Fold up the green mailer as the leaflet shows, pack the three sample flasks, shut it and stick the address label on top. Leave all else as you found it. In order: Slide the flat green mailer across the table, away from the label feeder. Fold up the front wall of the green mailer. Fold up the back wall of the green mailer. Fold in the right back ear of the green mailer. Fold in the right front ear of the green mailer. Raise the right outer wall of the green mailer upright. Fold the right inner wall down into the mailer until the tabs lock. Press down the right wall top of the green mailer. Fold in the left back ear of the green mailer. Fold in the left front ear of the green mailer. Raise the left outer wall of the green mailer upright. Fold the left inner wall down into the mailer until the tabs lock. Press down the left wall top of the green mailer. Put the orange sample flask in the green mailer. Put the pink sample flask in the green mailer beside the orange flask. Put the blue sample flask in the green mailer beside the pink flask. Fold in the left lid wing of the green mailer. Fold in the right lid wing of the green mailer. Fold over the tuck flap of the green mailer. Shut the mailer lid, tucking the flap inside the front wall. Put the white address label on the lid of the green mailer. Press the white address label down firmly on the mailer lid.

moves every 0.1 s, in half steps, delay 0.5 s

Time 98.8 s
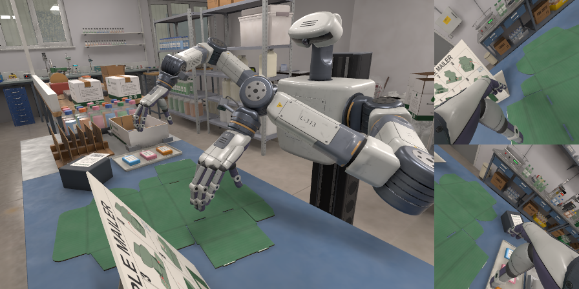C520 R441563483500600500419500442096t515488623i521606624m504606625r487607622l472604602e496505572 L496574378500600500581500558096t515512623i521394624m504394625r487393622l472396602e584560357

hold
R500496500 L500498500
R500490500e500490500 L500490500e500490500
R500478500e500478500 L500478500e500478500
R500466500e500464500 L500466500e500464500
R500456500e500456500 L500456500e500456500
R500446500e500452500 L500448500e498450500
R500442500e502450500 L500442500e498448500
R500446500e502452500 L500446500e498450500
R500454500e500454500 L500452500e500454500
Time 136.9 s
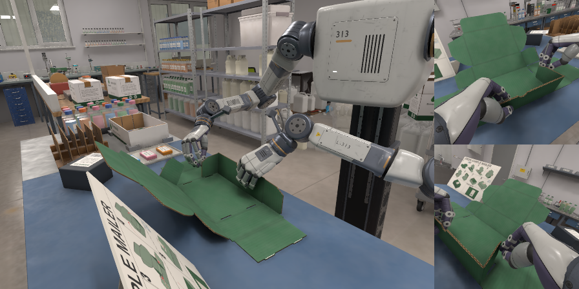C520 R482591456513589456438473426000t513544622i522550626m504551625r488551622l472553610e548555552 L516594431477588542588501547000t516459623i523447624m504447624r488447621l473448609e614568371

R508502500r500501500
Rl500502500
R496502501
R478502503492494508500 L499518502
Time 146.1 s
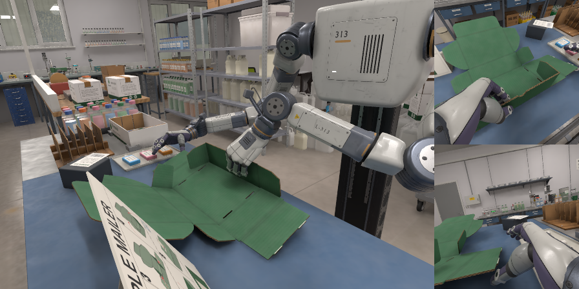C520 R449594487492550414412456483096t515491624i521602625m504602625r487603622l472602603e553568538 L511581429497584555585473545000t516459623i521446625m504446624r487448621l473448608e601560370

R500490498 L508540506492500510500
R499484496501500496500t501501500 L504530501494500508500
R498480492502500489500 L504524501
R498484492 L502524500498500500500
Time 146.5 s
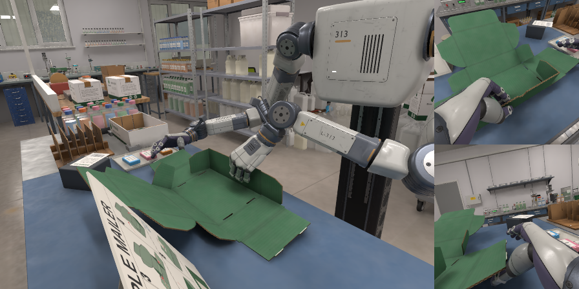C520 R450594481492550414412457483096t514491624i521602625m504602625r487603622l472602603e554569536 L513588430491586550587482546000t516459623i521446625m504446624r487448621l473448608e605563371

Rt501500500
R498502499501500498500 L500524498499500496500
R496502499t502499500
hold
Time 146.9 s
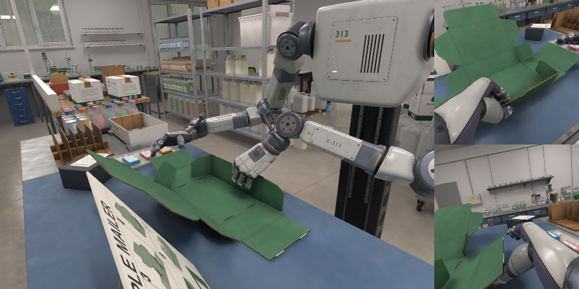C520 R450592481492550414411458483096t514492624i521602625m504602625r487603622l472602603e554569537 L514593431484587546588492547000t516459623i521446625m504447624r488448621l473448608e610566372

hold
hold
Rt501501500
R493502498
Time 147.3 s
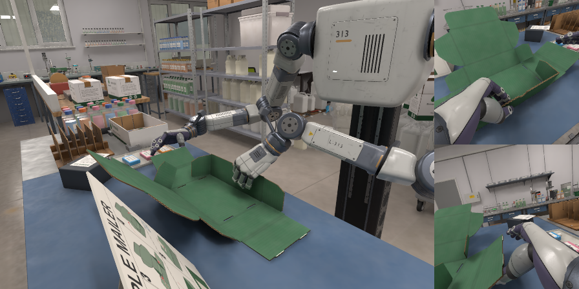C520 R450590480494551414409461483096t515492624i521602625m504602625r487603622l472602603e553567540 L514594431483587546588493547000t517459623i521446625m504447624r488448620l473448608e610567372

Rt500501500
Rt500502500
Rt500504500
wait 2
R487486480500498484500t501501501
R477470464499496469500t501501501
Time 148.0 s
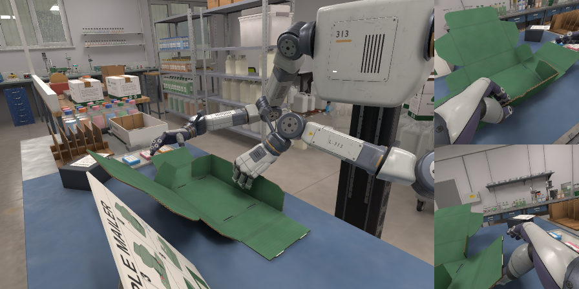C520 R450590480494551414409461483096t516491624i521602625m504602625r487603622l472602603e553567540 L514594431483587546588493547000t517459623i521446625m504447624r488448620l473448608e610567372

R478468458501496463500
R485482464502496465500t501500500
R493490469503498468500t501500500e447442537
R493492469503498468500e447444529
R494492465501494469500e446452517
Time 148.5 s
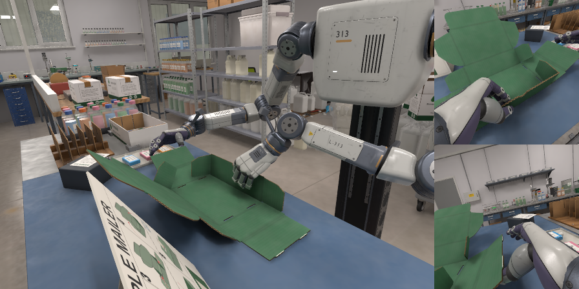C520 R449588478498551414407467482093t515495624i521602625m504602625r487603622l472602603e551566541 L514594431483587546588493547000t517459623i521446625m504447624r488448620l473448608e610567372

R495492460497490472500t502501500
R494494458495490472500
R496496458495490472500t503498499i500502499m500503500r500502500l500501499
R496500456499488469500
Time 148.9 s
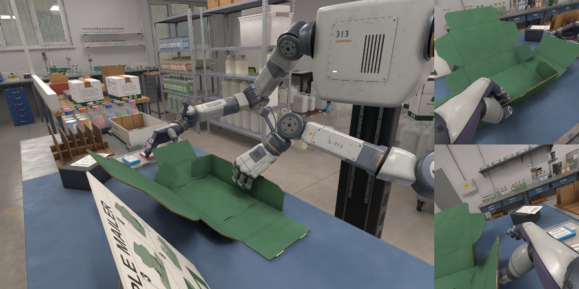C520 R447584471512551415403488480093t515495624i521602625m504602625r487603622l472602603e540555549 L514594431483587546588493547000t517459623i521446625m504447624r488448620l473448608e610567372

R494504456500488467500
R493506454502486467500t502501501l500501500
R494508456504486466500i500501500
R496510456507486468500t502500501i500502500m500501500r500501500l500501500
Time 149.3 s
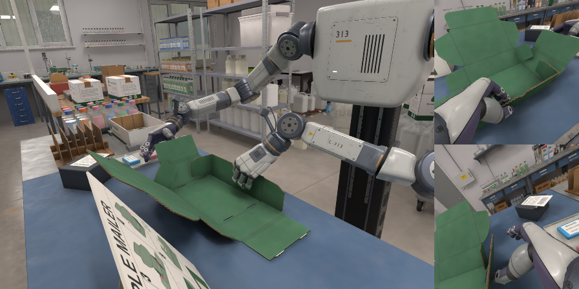C520 R447582464527546415404507474092t515495624i521602625m504602625r487603622l472602603e530548550 L514594431483587546588493547000t517459623i521446625m504447624r488448620l473448608e610567372

R498512455509484467500i500501500
R500514455509482469500t501499499
R499512459510484471500
R497510472508490482500
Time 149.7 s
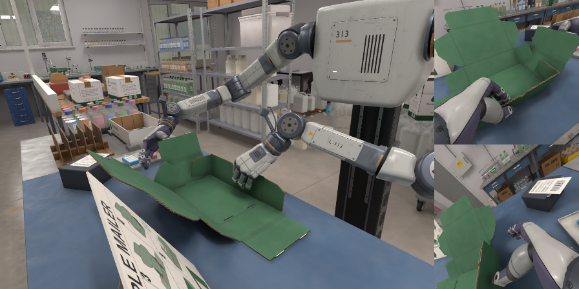C520 R448582455543538418410527465096t516493624i521604624m504605625r487605622l472604602e519544546 L514594431483587545588493547000t517459623i521446625m504447624r488448620l473448608e610567372

Rt502500500
Rt501501500
R498504500500500500500
hold
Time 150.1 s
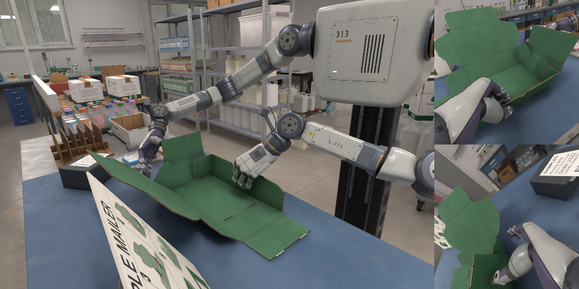C520 R449584447560531426423547457096t516492623i521606624m504606625r487606622l472604603e509543536 L514594431483587545588493547000t517459623i521446625m504447624r488448620l473448608e610567372

hold
Rt499500500
hold
Rt499501500
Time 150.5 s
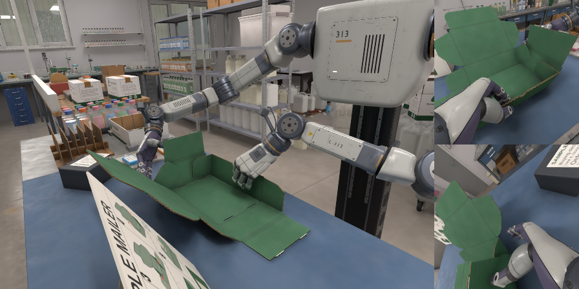C520 R449584445564529429427553456096t517491623i521606624m504606625r487606622l472604603e506544531 L514594431483587546588493547000t517459623i521446625m504447624r488448620l473448608e610567372

hold
hold
hold
hold
Rt499500500
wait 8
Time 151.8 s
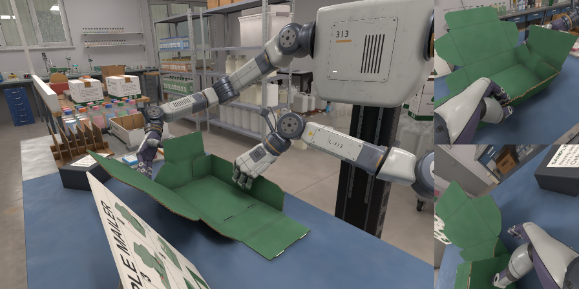C520 R449584445564529429427552456096t515492622i521606624m504606625r487606622l472604603e506544531 L514594431483587546588493547000t517459623i521446625m504447624r488448620l473448608e610567372

hold
hold
hold
Rt501500500
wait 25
Rt501500500
hold
hold
hold
hold
hold
hold
hold
hold
hold
Rt502500501
hold
Rt502500500
hold
Rt501500500
hold
hold
hold
Rt500501500
hold
hold
Rt499500500
hold
hold
hold
hold
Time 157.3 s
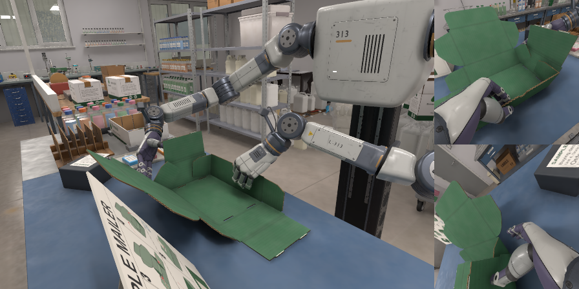C520 R449584445564529429427552456096t516492623i521606624m504606625r487606622l472604603e506544531 L514594431483587546588493547000t517459623i521446625m504447624r488448620l473448608e610567372

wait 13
R497504495500498498500
R496506474501486494500 L500524498501500494500
R496506450501474487500 L497524497502500491500
R498504441502466489500t500501500 L497522497504500489500
R502504448501466494500 L497522495505500488500
R508502463501466496500 L497522497504500489500
R512502472501468494500t501503501i500497501m500498500r500498500l500499501 L498522499504500489500e493496498
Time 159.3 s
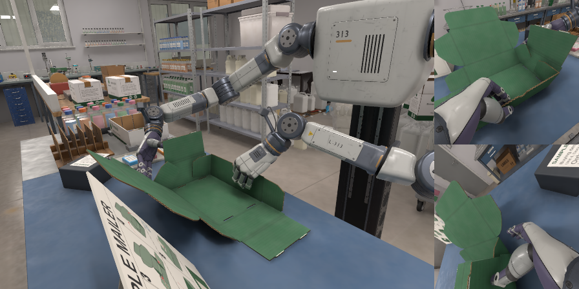C520 R449584445565528430428553455096t515491623i521606624m504606625r487606622l472604603e506544531 L514594431483587546588493547000t517459623i521446625m504447624r488448620l473448608e610567372

R516498482497474497500t501503501i501496501 Le496496499
R519496491492482500500t501503502i501500500m500495500r500496500l500497502
R521490503486490503500i500497501r500496500
R526488512484496504500t500502501i500498501m500495500r500496500
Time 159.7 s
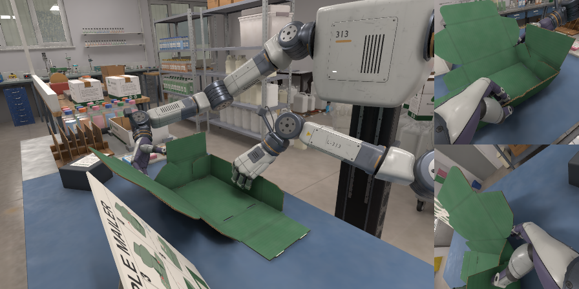C520 R450585436580524445443557441096t515491623i521606624m504606625r487606622l472604603e498545515 L514594431486587548588488546000t517459623i521446625m504447624r488448620l473448608e609566372

R527488516486504503500t500505501i500496501m501500500r500495500l500496502
R529490518487508505500t500513501i500493501m500499500
R530490515489512507500t501524501i499488502m500496500
R528490516490514511500t501531499i499484503m500492501r500497500e536502582
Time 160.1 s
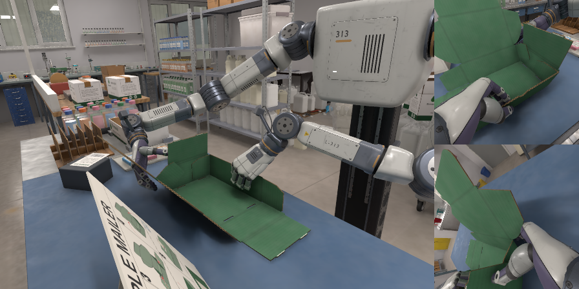C520 R454584433588521459454556431094t515494624i521604625m504602625r487603622l472602604e495544504 L513594431488586549588486546000t517459623i521446625m504447624r488449620l473448608e608565372

R523494511498518509500r500496500
R514502505505522505500t500515497i500490499m500494500l500497501
R508506500511522502500t500512495i500486496m500487498l501489503
R506506499511522502500t500506497i501492498m500489499l500489502
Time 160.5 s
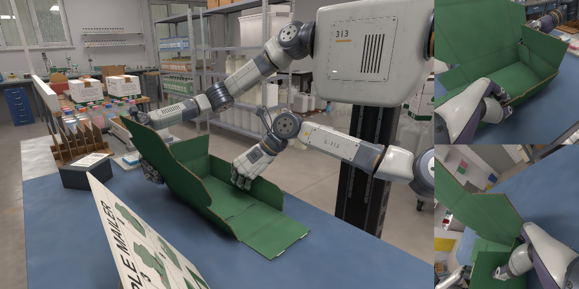C520 R459581436587520454451547427080t516503626i521598626m504600625r487598622l472597606e499547513 L513594431488586549588486546000t517459623i521446625m504447624r488449620l473448608e608565371

R506508501509524502500t499497500i500498499m500496500l499496501
R510508500505526503500t499482502i500510500m500505500r500501500l499504498
R512508497503526503500t499474502i500516500m500509500r500502500l500509497
R512508497501526506500t498486500i500503499m499497500r500490500l500499500
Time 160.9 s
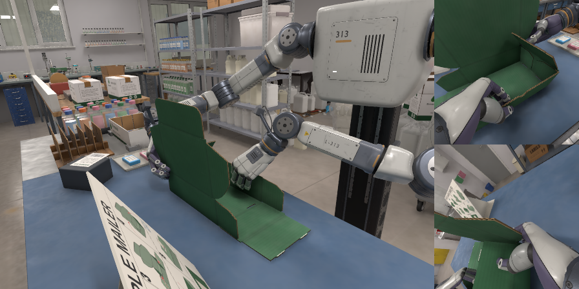C520 R463580438580524445440545433049t516524625i520585628m504591626r487595622l472593608e505547527 L513594431488586549588486546000t517459623i521446625m504447624r488448620l473448608e608565371

R510508498502526508500t498482498i500508499m500506500r500499500l500505498
R510510498504526507500t498485498i500506499m500506500r500501500l500505498
R510512498504526507500t498486498r500503500
R510510498504526507500t498492499i500503500
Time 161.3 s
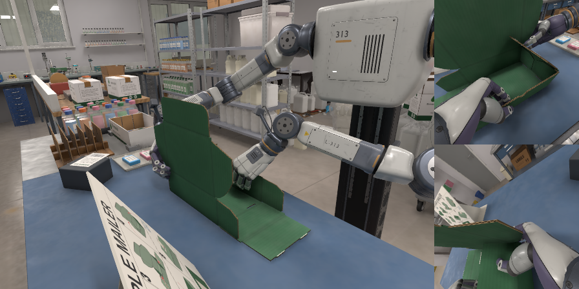C520 R464580438569529434430546446055t517517625i521585626m504588625r488595622l472590608e509544535 L513594431488586549588486546000t517459623i521446625m504447624r488448620l473448608e608565371

Rt498497499l500501500
R504506499500508502500t498501500r499500500
Rt499504501i500499500l500497501
Rt500511503i500496501m500499500l500495502
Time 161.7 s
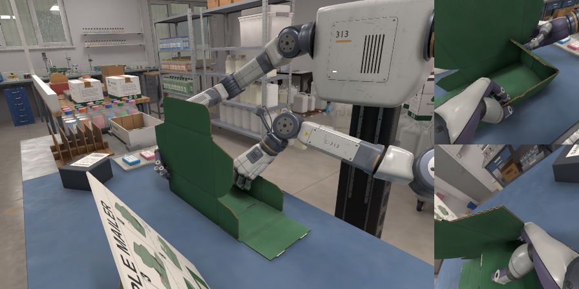C520 R465581437556533424419543459086t516494624i521595625m504595626r488596622l472596606e513541543 L513594431488586549588486546000t517459623i521446625m504447624r488448620l473448608e608565371

Rt500514503i500495501m500498500
R502510500505508505500t500512503l500497502
R503518497513518513500t499505501i500501500m500501500r499499500l500501500
R508522498517520519500t499498500i500505500m500504500r499501500l500506498
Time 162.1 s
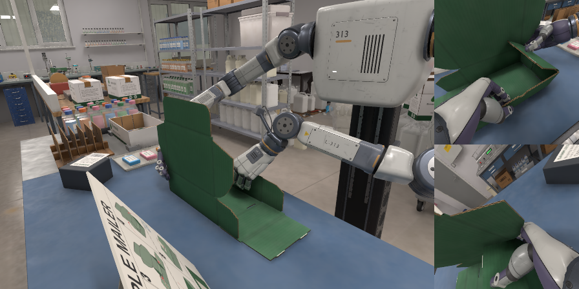C520 R466582436548535419415541467093t515489623i521598625m504597625r489599621l472598606e514538546 L513594431488586549588486546000t517459623i521446625m504447624r488449620l473448608e608565371

R508518498515516519500t499497499i500506499l500507497
R509518496514510517500t499497499m500503500
R507518494517508519500m500500499l500501500
R505522495520506524500t498503501i500498501m500498500r499498501l500496502
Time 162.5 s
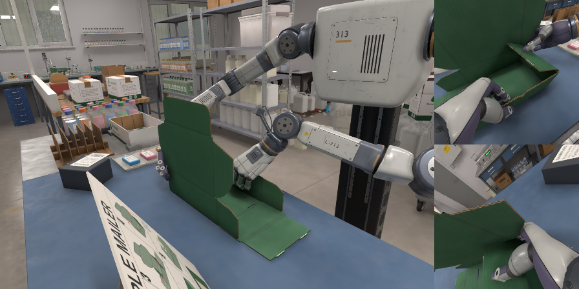C520 R466583436545537419413540470081t516498625i521593626m504595625r488599621l472593608e514537547 L513594431488586549588486546000t517459623i521446625m504447624r488448620l473448608e608565371

R505524495523508529500t498509501i500495501m500497500r499497501
R501524498522512530500t499512502i500493502m500497501
R500520500521518528500t499516501i500492501m500496500r500498500
R499514504522526522500t499522501i500489501m500493500r500497500
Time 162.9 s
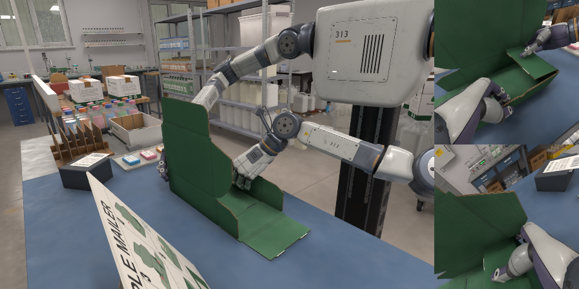C520 R467586436532549419407531482090t517495625i521600625m504599625r488602621l472599605e509527548 L513594431488586549588486546000t517459623i521446625m504447623r488449620l473448608e608565371

R499508506521532518500t499523500i500489501m500494500r500497500
R500506510522536513500t499521499i499490501m500494500r500496500e549568464
R502506510521534511500t499518497i499488500m500492500r500496500l500497501e538558460
R502504508520530507500t499514496i499489499m500493499r500496500 L500522498499498496500
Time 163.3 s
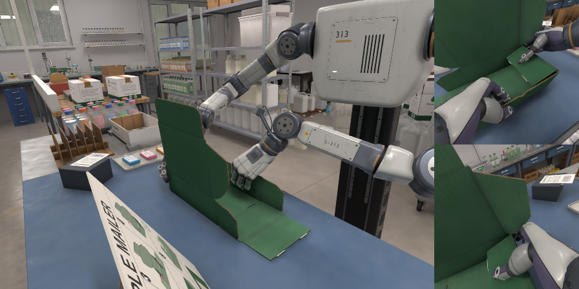C520 R467590436517564425402516491080t517502626i521596626m504597626r487599622l472595607e519541548 L513594431488586549588486546000t517459623i521446625m504447624r488448620l473448608e608565371

R503504505520526506500t499518493i499477497m500486498r500497500l500495502
R505504503519522504500t498507496i499485498m500488499r500497500
R506504501517518504500t497490500i499493498m500496500r500495500l500496501
R508506500517518502500t497477502i499502499m500502501r500494500
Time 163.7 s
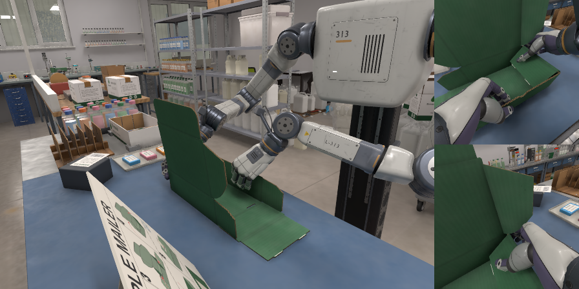C520 R466591438495574433401506513053t518521627i521588627m505591626r487595622l473595607e530556542 L514594431488586549588486546000t517459624i521447625m504447623r488448620l473448608e608565371

R510506500519518502500t497480502i499500499m499500500r500493500l500497500
R508506498521518503500t496485500i499497499
R504508499522516505500t497497500i499499500r500495500l500495500
R502508500524516505500t499512499i498494500m500498500r500496500 L500522498
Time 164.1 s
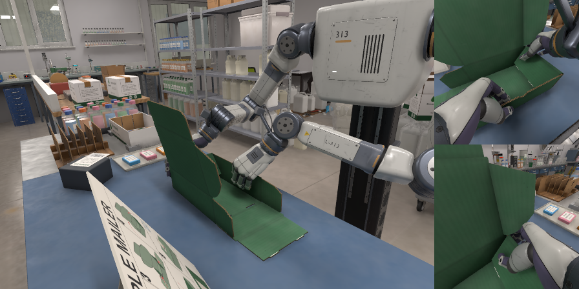C520 R466592440483581444404500529036t518532622i522582626m504582625r488591622l473589609e533564535 L514594431488586549588486546000t516460624i521448625m504448623r488448620l473448608e608565372

R502510500524516505500t500525496i499488500m501495499
R500508498524516505500t501534493i500482499m501492499
R498508499521516503500t500526494i500482499
R500508498515510503500t499514497i500482498m500493499r500495500l500495500
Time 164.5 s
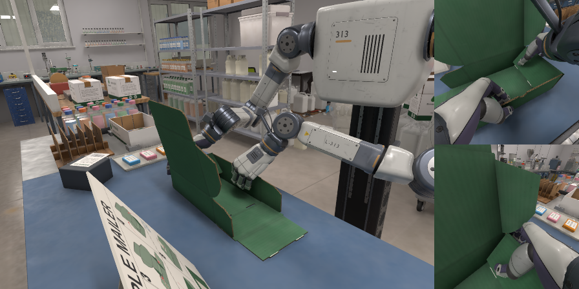C520 R467592440475586455409495540061t516510624i522588625m504583625r488583622l473585609e534568529 L513594431488586549588486546000t517460624i521447625m504448623r488448620l473448608e608565372

Rt498501501i500487499m500494500r500492500l500492500
Rt498496502i500490499m500496500r500492500l500492500
Rt498493502i499493499m500500501
Rt498492502i499495499m500502501
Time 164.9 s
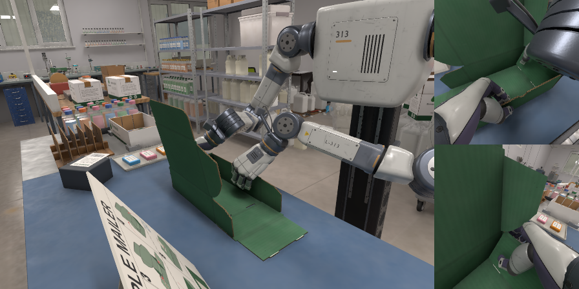C520 R468593442468590470414486548030t518533621i521581625m504576624r488580622l473582609e534571521 L513594431488586549588486546000t517460624i521447625m504448623r488448620l473448608e608565372

Rt498493502m500503501
Rt498495501i500496499
Rt498496501i500496500m500499500
Rt499497500i500496500
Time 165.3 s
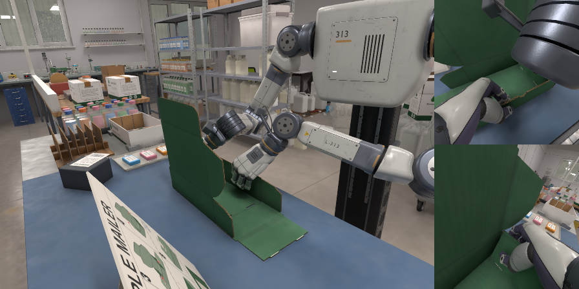C520 R467594442466591475416482551024t517536622i522579626m504572624r488572622l473574609e533573518 L513594431488586549588486546000t517460624i521447625m504448623r488448620l473448608e608565372

Rt499497500i500496500m500499499
R498504499i500496500m500501500
hold
hold
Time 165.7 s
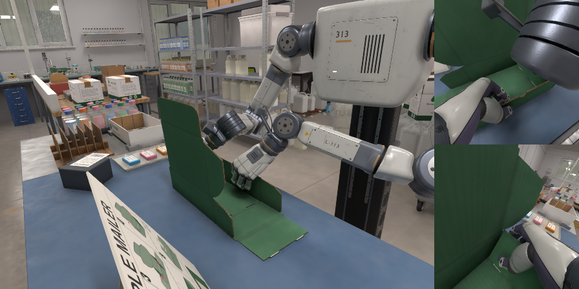C520 R468594442467591475415483550035t516528624i521580625m504574626r488571622l473573610e533573518 L513594431488586549588486546000t517460624i521447625m504448623r488448620l473448608e608565372

R500510508510508500500m500499500e495500489 L500520498
R502514518519518502500t500505499i500491499m500498499e495504479 L500518498
R503516522521522501500t500515497i500487498m500495499 L500516498
R500512518519518502500t501527491i499486497m500493498
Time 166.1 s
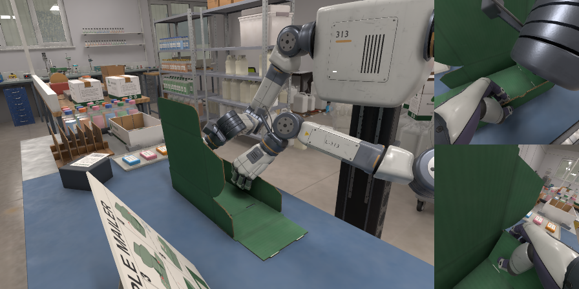C520 R468594442467591475415483550038t516525624i521581626m504574625r488571622l473573610e533573518 L513594431488586549588486546000t517460624i521447625m504448623r488448620l473448608e608565372

R497508513513512501500t501526490i499489497m500493498
R496508511508508500500t500525490i499487497m500493498r500497500l500497500
R494508510t500523492i500486497
R492510508504504499500i500485497r500497500
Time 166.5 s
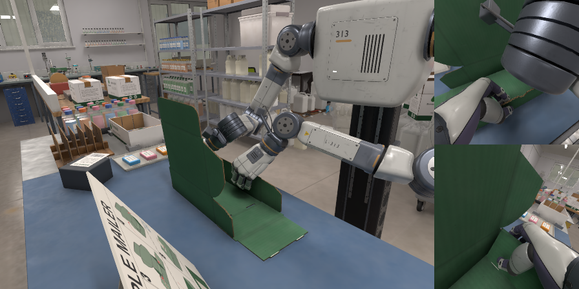C520 R468595444465592485419478555033t517526624i521574625m504573625r488571622l473573610e532573516 L513594431488586549587486546000t517460624i521447625m504448623r488448620l473448608e608565372

R490512509506504499500
R490514511506504499500t499523491
R489518513
R489520515
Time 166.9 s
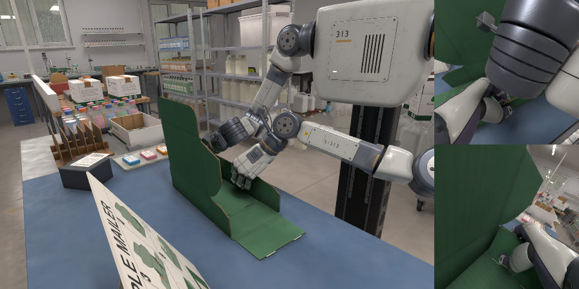C520 R469596446464593494424474559020t518533622i521571624m504566623r488569622l473571610e532574512 L513593431488586549588486546000t517460624i521447625m504447624r487448621l473448608e608565372

Rt500524490i499487497
R489520515504502501500t499524490
Lr501503499
R488518511
